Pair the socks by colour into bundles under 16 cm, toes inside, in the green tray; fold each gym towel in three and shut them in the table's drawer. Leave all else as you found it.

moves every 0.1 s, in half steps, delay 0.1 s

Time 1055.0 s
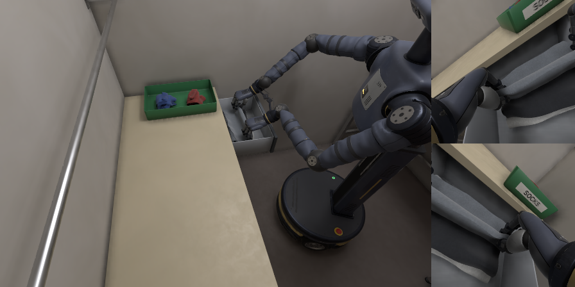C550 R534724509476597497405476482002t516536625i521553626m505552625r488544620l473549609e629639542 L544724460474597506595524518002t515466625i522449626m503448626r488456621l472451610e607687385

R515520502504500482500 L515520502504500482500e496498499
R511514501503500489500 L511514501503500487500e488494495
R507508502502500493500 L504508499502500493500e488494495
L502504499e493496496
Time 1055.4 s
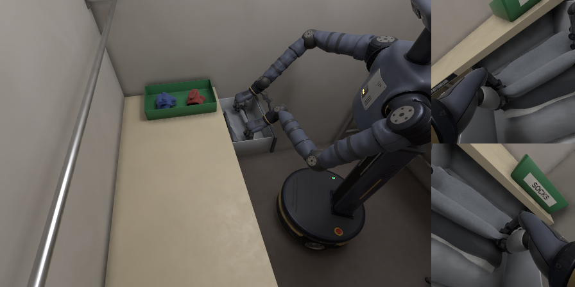C550 R537728510486599499403486481002t516536625i521553626m505551625r488544620l473549609e624632539 L547728461485599508597513519002t515466625i522449626m503448626r488456621l472451610e607686385

R500502500501500498500 L500502500499500498500
hold
R500500500
hold
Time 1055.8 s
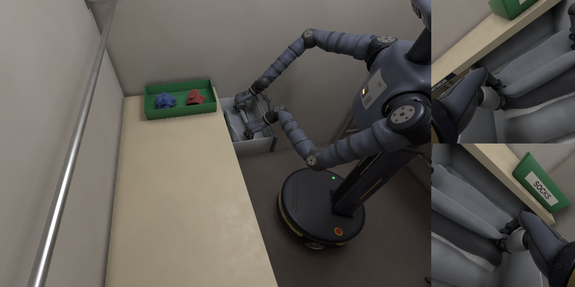C550 R538728510488599500403488481002t516536625i521553626m505551625r488544620l473549609e622631538 L547728461486599508597512519002t515466625i522449626m503448625r488456621l472451610e605686385

Rt504535484i498480491m500493497r500502500l499502501 L502500499t504464483i497519491m501508496r499498500l499498501
R500498500t501512495i500500499m499510501r498516503l497513503 Lt502487495i499498499m501491500r498484503l496486503
R500498500499500498500t499481501i500528502m499525502r497533504l498534501 L500498500t500519500i500472502m501475501r498467503l498472502
Rt499467500i499533500m500534500r500538501l500534499 L500498500501500498500t500533500i500463500m501465500r498463501l502464498
R499498498501500498500t499463499i498527498m500527499r501526499l502523497 L500498500t500535499i499468498m501472499r501475499
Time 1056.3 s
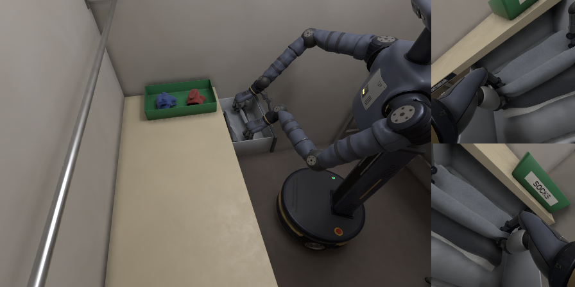C550 R538728510488599499402488481013t516534624i522561628m504563626r486561624l469566613e622630538 L547728461486599508597512519013t515466624i522440627m504438626r486439623l468436613e606686385

Rt500481498i499515496m500515498r502512498l502513496 L500498500t500517498i499484497l502486497
R500496500499500498500t500495499i500507498r501508499 L500496500499500498500t500504499i499495499r501492499l501494498
R501496502499500498500t500501500m500502500r500505499 L500496500m500498500
Rl500503499 L500496500501500498500i500501500
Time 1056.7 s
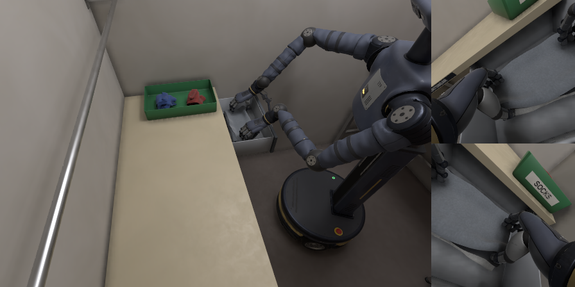C550 R538728510490599500402490481074t515501624i521590625m504590625r488588622l472590609e621629537 L547728461488599508598510519074t515498624i521409625m505410625r487413622l472410609e605686385

R502498499501500498500t500501500 Li500501500
L500498500501500498500
R499498498499500498500
R500498500 L500498500499500498500
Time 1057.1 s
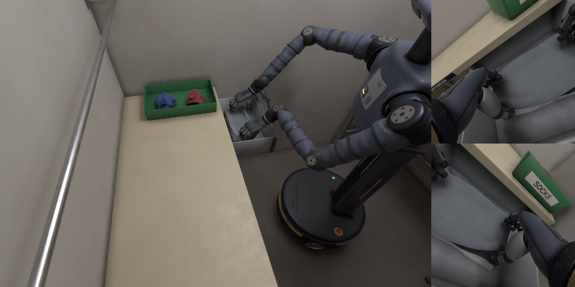C550 R538727510491600500402491481074t515502624i521591625m504591625r487591622l472592608e620627537 L547727461490599509598509519073t515498624i521409625m505409625r487409622l472408608e605686385

R500496500501500498500 L500498500
L500498500499500498500
R500498500 L502498499
R500498500499500498500 L502498499501500498500
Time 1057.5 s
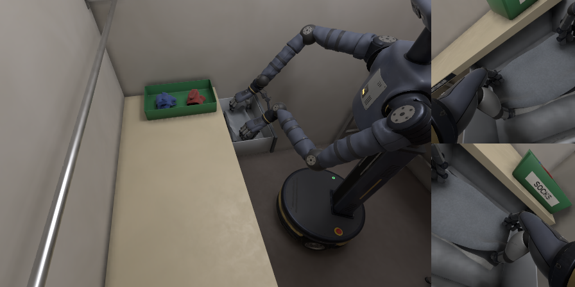C550 R538727510492600500402493481074t515503624i521591625m504591625r487591622l472593608e619625536 L547727461491599509598507519073t515498624i521409625m505409625r487409622l472408608e605685385

R500496500 L500498500
R500496500501500498500 L499498498
L499496498499500498500
R499496498 L500496500
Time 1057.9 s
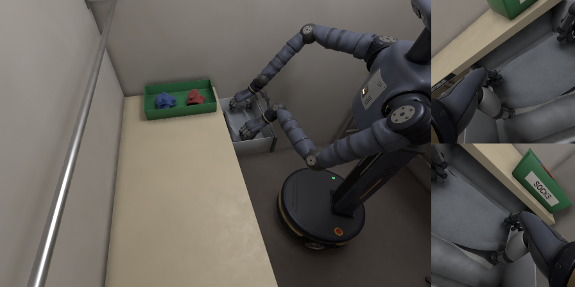C550 R538726510494600501402494481074t515503624i521591625m504591625r487591622l472593608e617623535 L548726461492599509598506519073t515498624i521409625m505409625r487409622l472408608e605685385

R500492500 L501492502
R502486501 L502486501501500502500
R504478501499500502500 L502476499
R504470499 L502468499499500504500
